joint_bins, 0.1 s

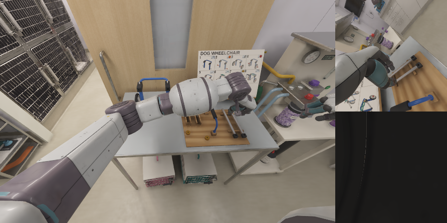R joints -4 54 49 113 95 -99 -70, 415 -598 1163, 32 -11 -94, 34 94 1, 18, tips 21 31 153, 23 85 155, 9 55 92. L joints 74 -4 -76 89 47 -66 -7, 565 -397 1038, 34 2 -94, -4 100 1, 28, tips 21 -34 154, 33 -82 155, 9 -82 155. Torso joints 557. Head -3 47. Camera 123 -5 1537, 68 -3 -73, -5 -100 0

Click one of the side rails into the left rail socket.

128 128 129 128 128 128 128 39 128 128 128 128 128 128 128 128 128 135 122 114 117 134 142 130 59 128 128 128 128 128 128 128 128 128 128 128 128
